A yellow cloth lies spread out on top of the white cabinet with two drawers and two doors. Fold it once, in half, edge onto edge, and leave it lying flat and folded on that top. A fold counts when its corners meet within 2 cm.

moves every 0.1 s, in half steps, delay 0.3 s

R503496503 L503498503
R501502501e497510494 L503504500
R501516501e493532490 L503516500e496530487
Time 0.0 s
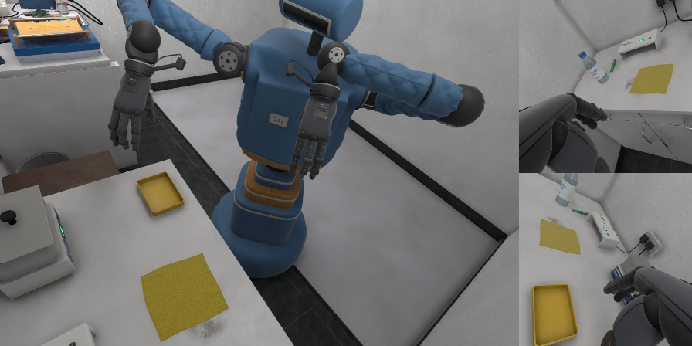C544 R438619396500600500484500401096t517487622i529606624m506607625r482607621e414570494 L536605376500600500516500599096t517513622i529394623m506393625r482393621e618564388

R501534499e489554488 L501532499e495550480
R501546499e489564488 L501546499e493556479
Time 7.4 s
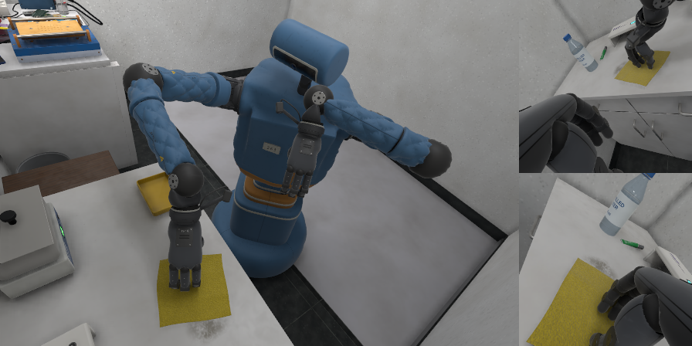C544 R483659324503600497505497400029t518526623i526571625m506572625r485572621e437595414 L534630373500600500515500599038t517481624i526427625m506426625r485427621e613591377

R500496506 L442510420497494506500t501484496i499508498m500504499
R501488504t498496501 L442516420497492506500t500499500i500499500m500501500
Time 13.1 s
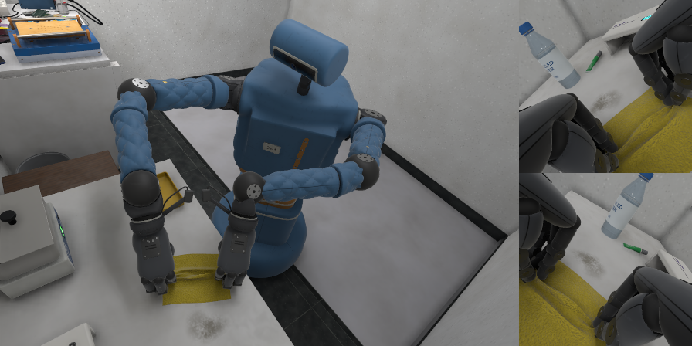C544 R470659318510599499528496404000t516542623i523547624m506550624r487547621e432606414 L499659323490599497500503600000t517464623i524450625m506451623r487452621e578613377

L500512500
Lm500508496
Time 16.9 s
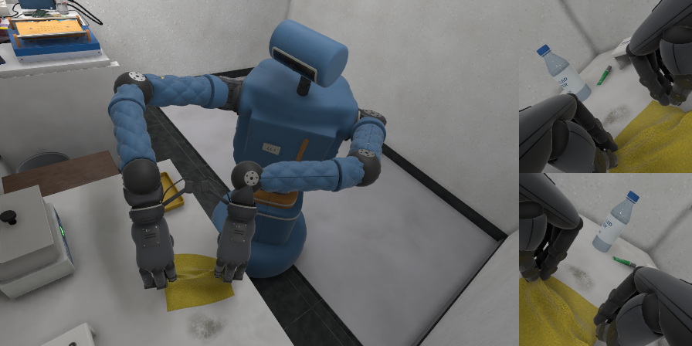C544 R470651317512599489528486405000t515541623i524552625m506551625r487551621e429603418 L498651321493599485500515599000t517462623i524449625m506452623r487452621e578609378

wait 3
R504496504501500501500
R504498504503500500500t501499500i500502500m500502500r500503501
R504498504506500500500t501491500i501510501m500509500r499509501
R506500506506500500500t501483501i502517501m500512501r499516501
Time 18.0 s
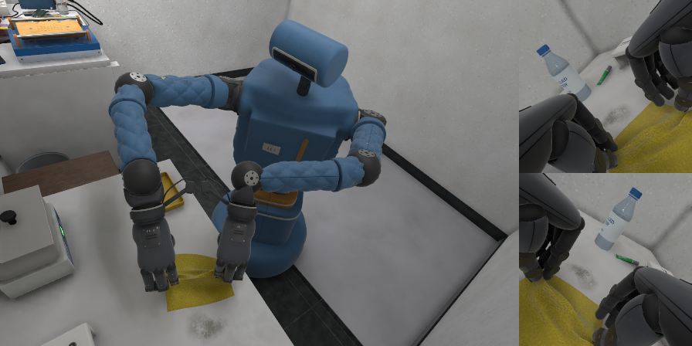C544 R471652318511599493528490405022t516527624i525567626m506563625r486565622e430603417 L498651321493599485500515599000t517462623i524449625m506452623r487452621e578609378

R504506504504500501500m500501500
R504508504506500500500
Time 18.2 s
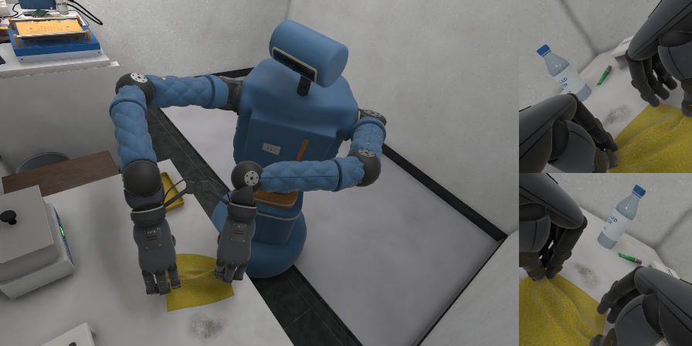C544 R471652318511599496528493404029t516524624i526569625m506569625r485568621e431603416 L498651321493599485500515599000t517462623i524449625m506452623r487452621e578609378

R504512504
R504512504
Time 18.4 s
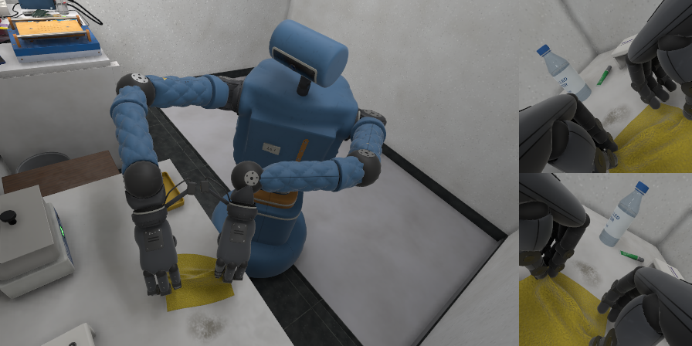C544 R471653319510599498528495404030t517524624i526570624m506569624r485570621e432603416 L498651321493599485500515599000t517462623i524449625m506452623r487452621e578609378

R503514506
R501514504
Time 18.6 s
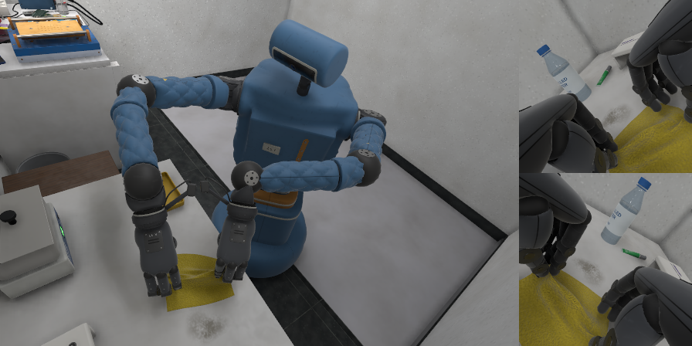C544 R472655319510599500528497404030t517524624i526570624m506569625r485570621e432603415 L498651321493599485500515599000t517462623i524449625m506452623r487452621e578609378

R501516501
R501516501
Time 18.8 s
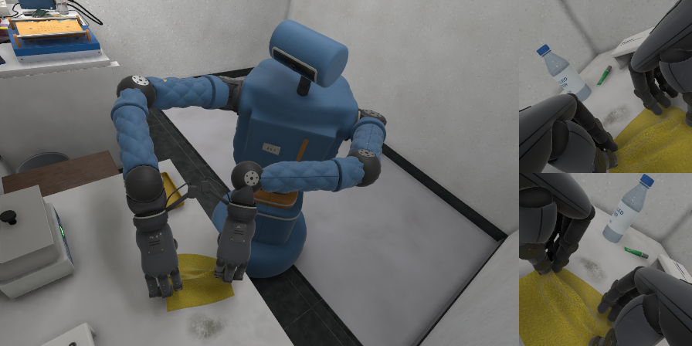C544 R472657319510599500529497404030t517524624i526570624m506569625r485570621e432604415 L498651321493599485500515599000t517462623i524449625m506452623r487452621e578609378

R503512503
Rt500501500
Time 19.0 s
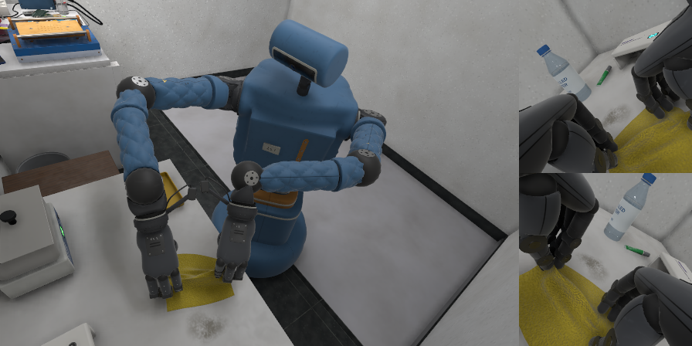C544 R472658319510599500528497404030t517523624i526570624m506569624r485570621e432605415 L498651321493599485500515599000t517462623i524449625m506452623r487452621e578609378

hold
L501498501
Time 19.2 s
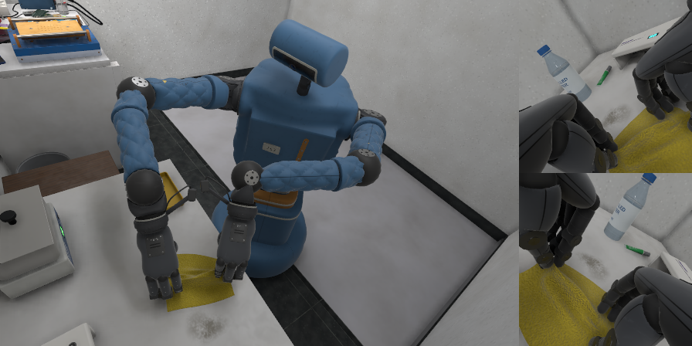C544 R472658319510599499528496404030t517523624i526570624m506569624r485570621e432605415 L499651322493599485500515599000t517462623i524449625m506452623r487452621e578609378

hold
hold
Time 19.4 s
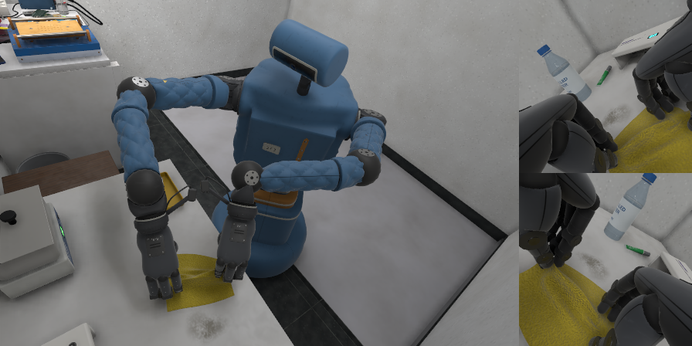C544 R472658319510599500528497404030t517523624i526570624m506569624r485570621e432605415 L498651322493599485500515599000t517462623i524449625m506452623r487452621e578610378

Rm500501500
Rt500502500
Rt500503500i500499500m500499500r500499500
Rt500505500i500496500m500496500r500496500
hold
Rt500505500i500496500m500496500r500496500
R501510504t500504500i500496500m500496500r500496500
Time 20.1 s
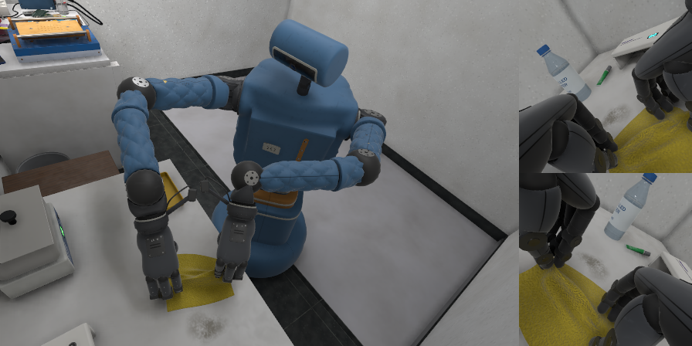C544 R472658319510599500528497404028t517524624i525569624m506568624r485568621e432605415 L498651322493599485500515599000t517462623i524449625m506452623r487452621e578610378

Rt500504500i500496500m500496500r500496500
Rt500504500i500496500m500496500r500496500
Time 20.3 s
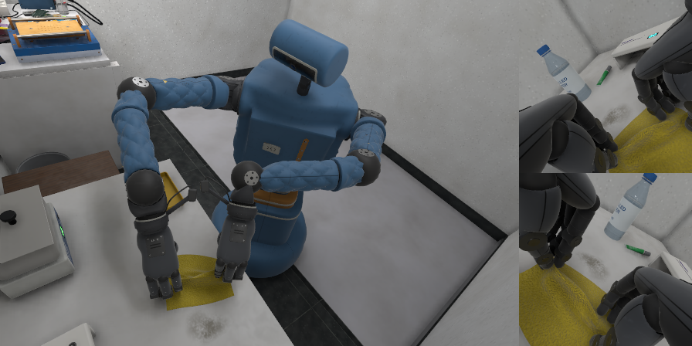C544 R472658319510599500528497404023t517527624i525566624m506565624r486566621e432605415 L498651322493599485500515599000t517462623i524449625m506452623r487452621e578610378

Rt500505500i500496500m500496501r500496500
R501510501i500496500m500496501r500496500
